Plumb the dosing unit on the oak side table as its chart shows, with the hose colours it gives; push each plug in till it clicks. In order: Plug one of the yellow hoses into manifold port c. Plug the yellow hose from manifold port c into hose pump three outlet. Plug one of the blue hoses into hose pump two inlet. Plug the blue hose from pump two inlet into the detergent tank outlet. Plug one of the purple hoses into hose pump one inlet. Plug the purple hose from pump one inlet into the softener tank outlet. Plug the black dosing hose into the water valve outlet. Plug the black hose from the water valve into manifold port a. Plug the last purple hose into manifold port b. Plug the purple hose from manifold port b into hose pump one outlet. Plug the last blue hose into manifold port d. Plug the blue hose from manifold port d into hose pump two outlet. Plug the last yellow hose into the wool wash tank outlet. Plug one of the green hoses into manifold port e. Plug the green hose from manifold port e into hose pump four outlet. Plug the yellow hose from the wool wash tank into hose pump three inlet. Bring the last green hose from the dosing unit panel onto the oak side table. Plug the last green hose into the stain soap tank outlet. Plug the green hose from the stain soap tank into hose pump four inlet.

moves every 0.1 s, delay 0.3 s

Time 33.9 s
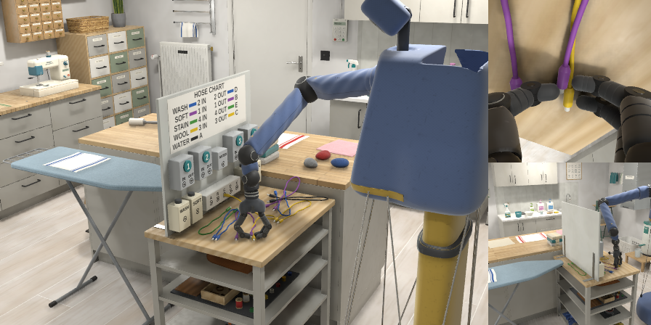C518 R503775840502599487600498505019t500475659i515512659m485520660e567630912

Ri500489496
Rt500511495m500493497
Rt500511495
Rt500512494i500489495m500492496
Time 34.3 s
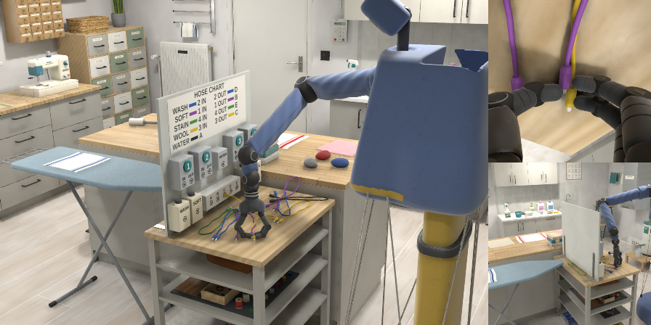C518 R503775840502599487600498505012t500480657i515512659m485517659e567630912

Ri500488495m500491496
R500499499500500500500t500513494
hold
hold
